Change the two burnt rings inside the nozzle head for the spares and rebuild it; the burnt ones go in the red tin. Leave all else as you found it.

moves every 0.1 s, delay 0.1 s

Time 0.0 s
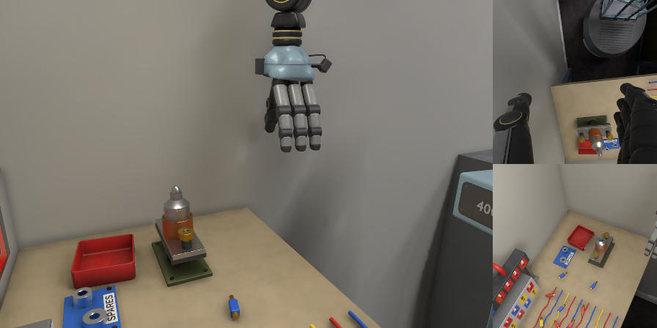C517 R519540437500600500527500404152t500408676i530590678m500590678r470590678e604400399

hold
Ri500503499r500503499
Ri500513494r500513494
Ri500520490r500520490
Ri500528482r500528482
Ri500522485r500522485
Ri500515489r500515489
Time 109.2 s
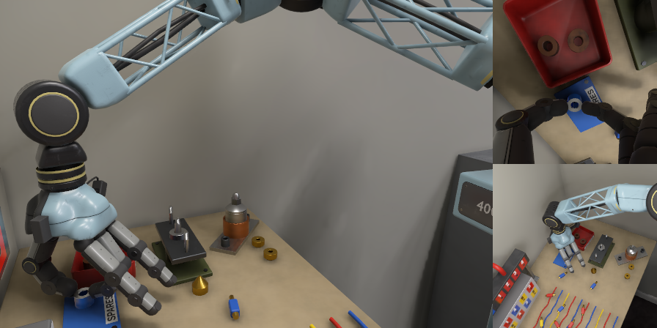C517 R438589363503600500599497488021t500477658i530625657m500521660r470622659e523463416

Rt500501498i500497503m500495497r500500499
Rt500502498i500495504m500494497r500499501
Ri500495504m500495498r500499501
Rt500503499i500496503r500499500
R500498500t500504499i500494505m500494498r500499501
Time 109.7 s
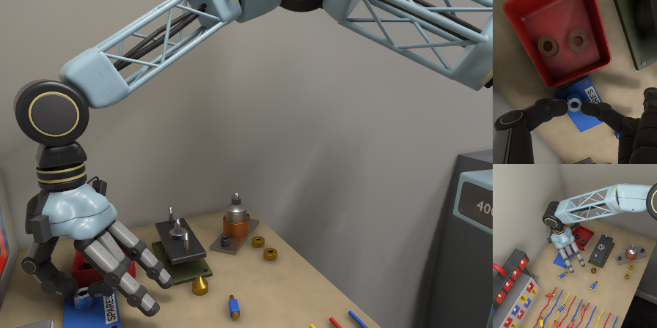C517 R438589363503600500599497488020t500477657i530620661m500520659r470620662e523463416

R500497500i500492506r500498502
R500497500t500505498m500493497r500494504
Rt500506497m500491496r500496503
Ri500495503r500496503
Rt500507497i500495503m500490496r500494504
R500498500i500494504m500489495r500494504
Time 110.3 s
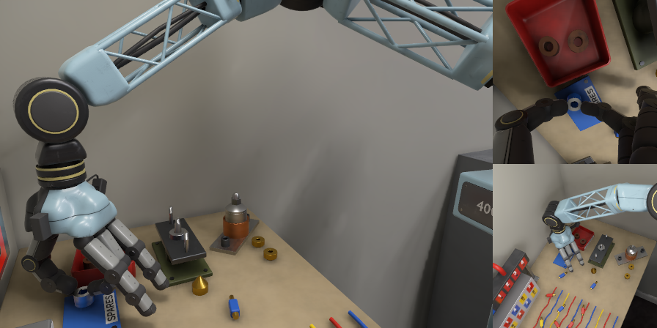C517 R438588363503600500599497488019t500477658i530611668m500519660r470614665e523462416

R500491500t500508496i500494504m500488494
R501483501500501500500t500509496i500494503m500487494r500495503
R504474504500509500500m500486493r500494503
R508471508500519500500t500510495i500496502r500494503e516477503
R513475515500531500500i500495502m500485492r500494503e520474503
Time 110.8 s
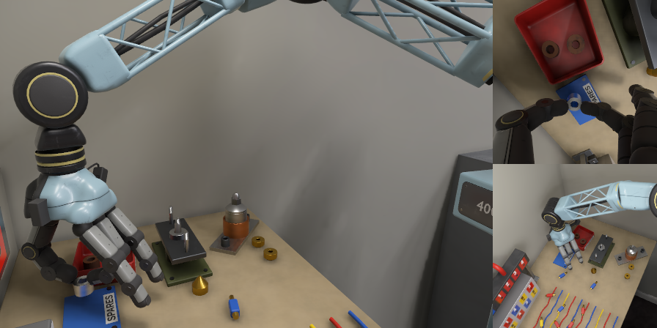C517 R438582364503600500599497483019t500477658i530602673m500519660r470606671e526458416

R517483520500540500500i500495503r500493504e521472501
R518488521500544499500
R518489521500545499500i500497502r500494503
R518491522500545499500
R518490522500545500500
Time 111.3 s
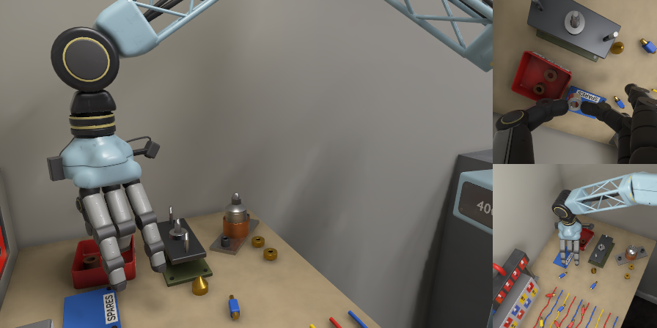C517 R446573373501600498564498423019t500477658i530597676m500519660r470597676e537443416

R518490521500545500500
R518490521500545499500
R518490521499545499500e519479491
R518490521500545499500e520479490
R519490521500544499500
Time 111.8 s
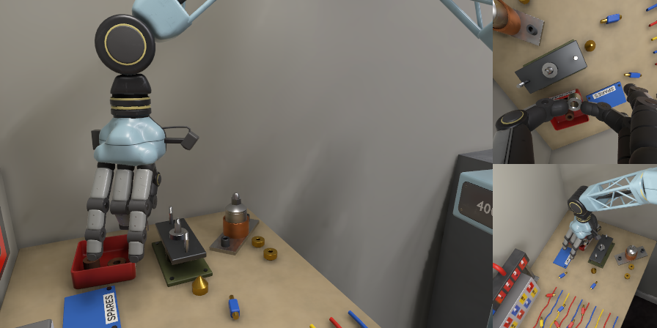C517 R456567385499600497486497401019t500477658i530595676m500519660r470595676e548430411

R518490519500543499500
R515491519500540499500
R514493517500535499500
R511497513500527500500
R509500510501521500500
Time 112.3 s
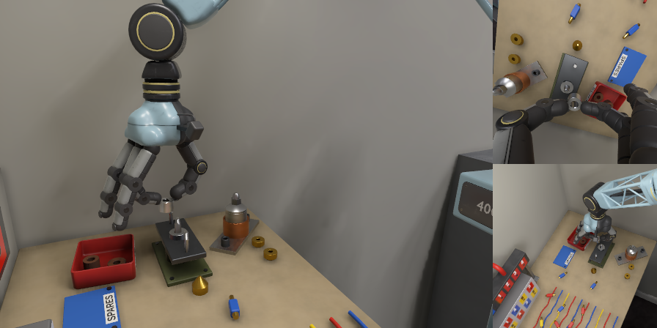C517 R464563395498600498422497438019t500477658i530595676m500519660r470595676e557421404

R505503507501514499500
R503505503500507499500
R501504501
hold
R500500500500500500500
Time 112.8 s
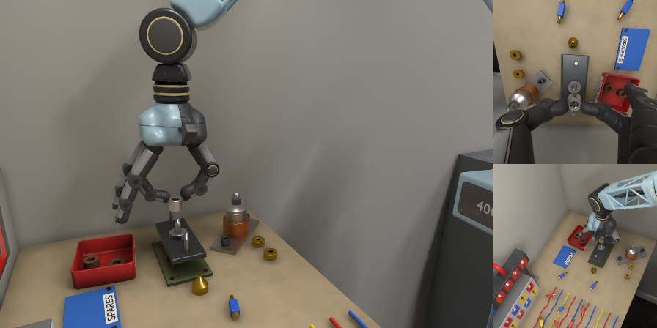C517 R467564399498600499410498457019t500477658i530595676m500519660r470595676e557419402

hold
hold
hold
R502502495500500501500
R504506491500501501500
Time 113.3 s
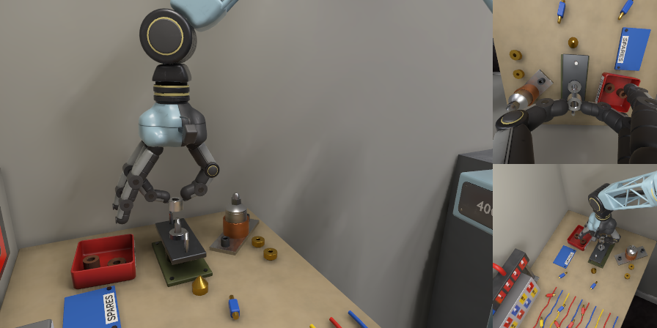C517 R467564399498600499410498457019t500477658i530595676m500519660r470595676e557419402

R503511493
R501515498
R500518500
R500516500t500508496m500489495
R500512499t500503499m500496499
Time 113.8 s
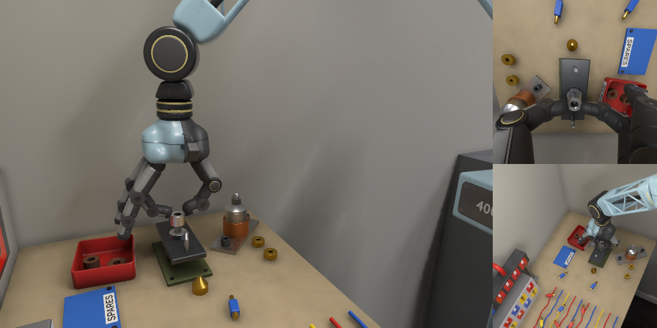C517 R468571396497600499409497458019t500477658i530595676m500519660r470595676e555421402

R500508500t500499500m500501500
hold
Rt500498500
Rt500497500i500505497m500503500r500505497
Rt500495500i500516491m500505500r500517491
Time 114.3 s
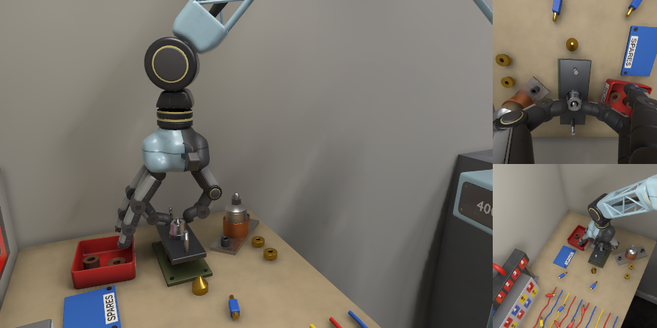C517 R468574396497600499409497458020t500477658i530595676m500520660r470595676e553423402

Rt500496500i500522486r500520488
Ri500519488r500516490
R500499500i500515489r500514490
R500493500i500509493r500511492
R501486498t500502500m500499500
